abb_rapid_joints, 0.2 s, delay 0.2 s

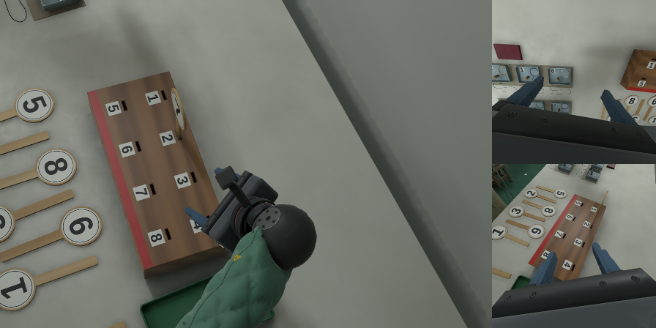R joints 91 40 -85 80 -45 83 -96, 857 -126 191, -32 66 -68, 75 62 25, 67. L joints 110 62 -97 102 101 -98 40, 752 412 241, 0 0 -100, 0 -100 0, 110. Torso joints 512. Camera 702 -545 1267, 19 38 -90, 96 -24 10
T_ROB_R: MoveAbsJ [91.3,39.6,-85.4,80.1,-44.8,82.8,-95.9], vmax, fine, tool0;
T_ROB_R: g_MoveTo 67.0;
T_ROB_L: MoveAbsJ [110.4,61.9,-97.4,102.0,101.3,-98.1,40.4], vmax, fine, tool0;
T_ROB_L: g_MoveTo 110.0;
Set_torso [511.5];

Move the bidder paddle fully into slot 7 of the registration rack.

T_ROB_R: MoveAbsJ [86.8,40.2,-84.3,82.1,-37.6,72.0,-88.0], vmax, fine, tool0;
T_ROB_R: g_MoveTo 52.0;
